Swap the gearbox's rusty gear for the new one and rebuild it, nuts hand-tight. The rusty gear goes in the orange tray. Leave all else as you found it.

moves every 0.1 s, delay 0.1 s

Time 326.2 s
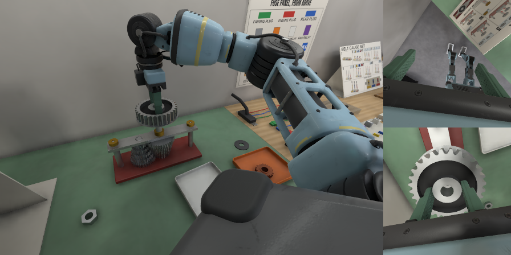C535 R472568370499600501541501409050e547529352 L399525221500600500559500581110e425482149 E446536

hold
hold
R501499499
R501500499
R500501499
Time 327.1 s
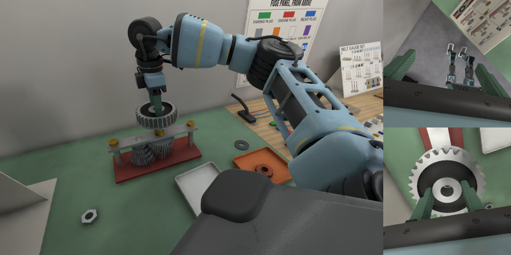C536 R472571370499600501541501409050e547530352 L399525221500600500559500581110e425482149 E446536

R501503500
R500503500
R500503500
R500503499
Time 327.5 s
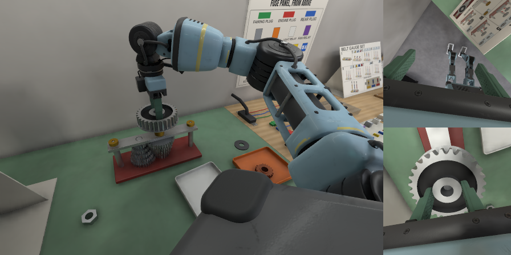C536 R472574370499600501541501409050e548531353 L399525221500600500559500581110e425482149 E446536

R500503499
R500503499
R500503500
R500504500
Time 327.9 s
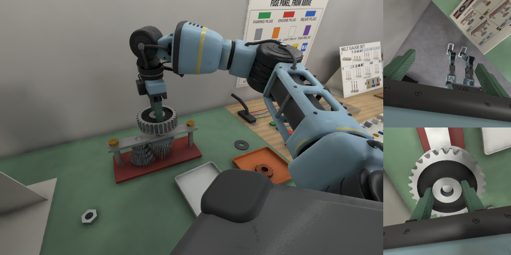C535 R472576370499600501541501409050e548532353 L399525221500600500559500581110e425482149 E446536

R500504500
R500504500
R501503500
R501503500
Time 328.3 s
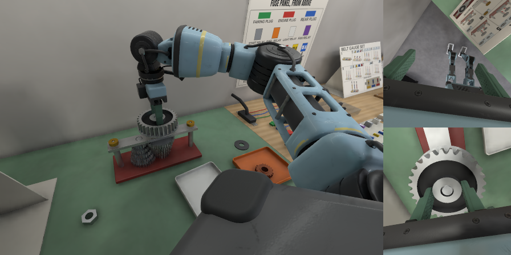C535 R472579370499600501541501409050e548533353 L399525221500600500559500581110e425482149 E446536

R500503500
R500504500
R500504500
R501503500
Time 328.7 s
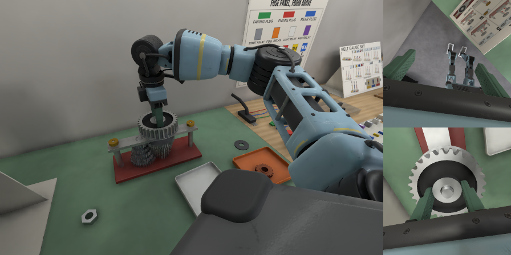C535 R472581370499600501541501409050e548534353 L399525221500600500559500581110e425482149 E446536

R501503500
R501503500
R500503500
hold
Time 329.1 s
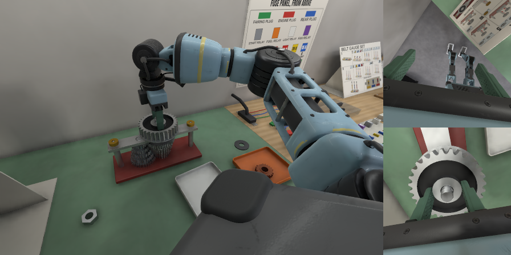C535 R472583370499600501541501409050e549535353 L399525221500600500559500581110e425482149 E446536

R501500500
hold
hold
R500498500
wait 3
R500500500500500500511
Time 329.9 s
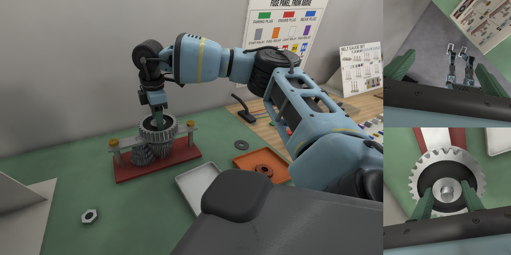C535 R472583370499600501541501409050e548535353 L399525221500600500559500581110e425482149 E446536

hold
hold
hold
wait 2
R501493500
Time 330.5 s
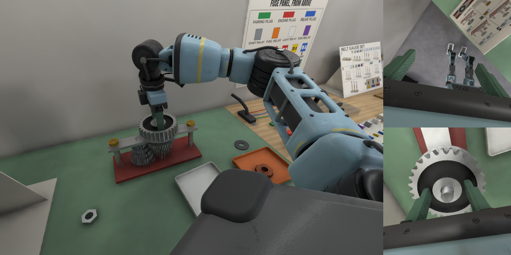C535 R472583370499600501541501409061e548535353 L399525221500600500559500581110e425482149 E446536

R501486500
R505479501500503500500
R512477502500507500510
R529490506500511500500
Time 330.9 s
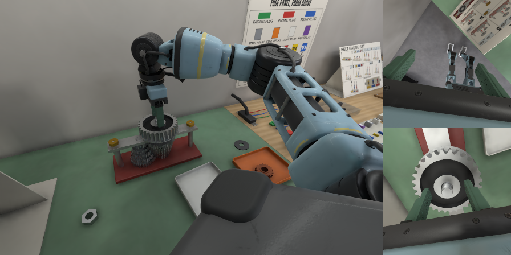C535 R475575371499600501536501407063e550532353 L399525221500600500559500581110e425482150 E446536

R544506509500515500500
R548515511500517500500
R546517510500517500500
R543519509499516500500
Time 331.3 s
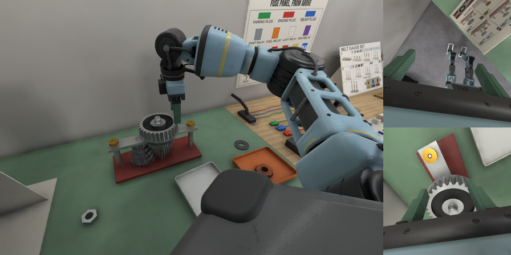C535 R494580375499600502512502401071e568538351 L399525221500600500559500581110e425482149 E446536

R542521508499516500500
R542522508500516500500
R543523509500516500500
R543524509500516500500
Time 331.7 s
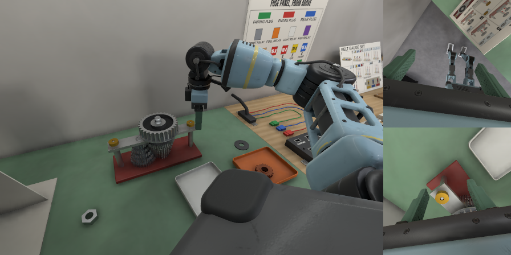C535 R513589379499600501488501401071e584544346 L399525221500600500559500581110e425482149 E446536

R542524509500516500500
R542523508500515499500
R542523509500515500500
R541523509500516500500
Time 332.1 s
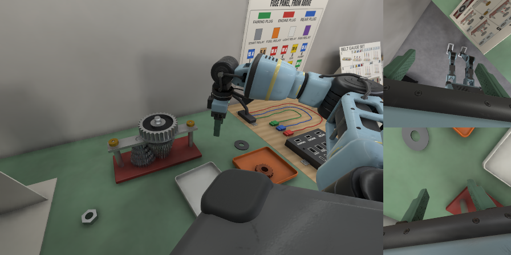C535 R531600383499600501465501406071e596548339 L399525221500600500559500581110e425482149 E446536

R542523509500516500500e521510483
R542523508500516500500e520511483 Le500502501
R539522508500515500500e516508484
R523513505501509500500
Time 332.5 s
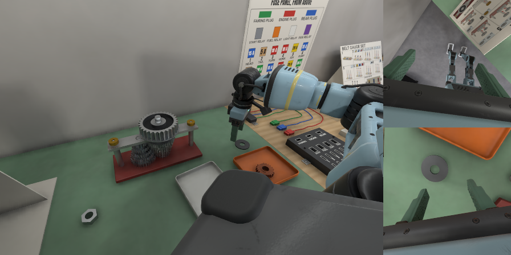C536 R549610387499600501443500418071e605551332 L399524221500600500559500581110e425482149 E446536

R508505501
R500500500
hold
R500500500
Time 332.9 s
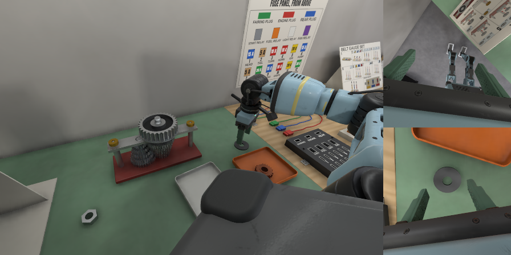C535 R551611388500600501441501419071e606552331 L399525221500600500559500581110e425482150 E446536

hold
R500508500
R499521500
R499525500
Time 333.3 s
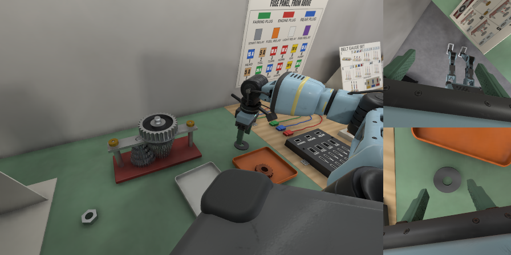C535 R551614388500600501441501419071e605552332 L399525221500600500559500581110e425482150 E446536

R500519501
R500510500
R500503500
hold
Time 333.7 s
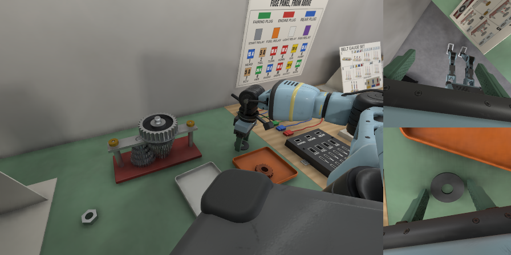C535 R551621388500600501441501419071e604551332 L399525221500600500559500581110e425482149 E446536

R500500500500500500460
R500500500500500500460
R500500500500500500460
R500500500500500500490
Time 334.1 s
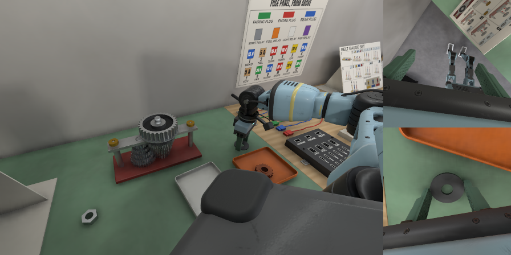C535 R551621388500600501441501419059e604551332 L399525221500600500559500581110e425482149 E446536

R500500500500500500490
R500500500500500500490
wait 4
R500494500
R498487499
R489477497500496500500
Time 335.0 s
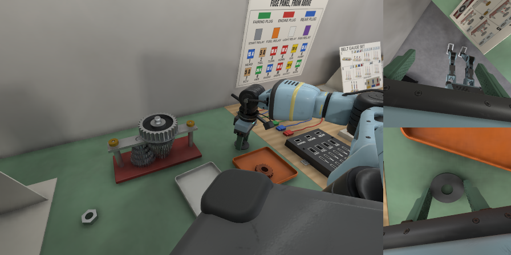C535 R551618388500600501441501419059e605551332 L399525221500600500559500581110e425482149 E446536

R478469496499491500500
R467467494499488500500
R462470492500486500500
R461471492500485500500
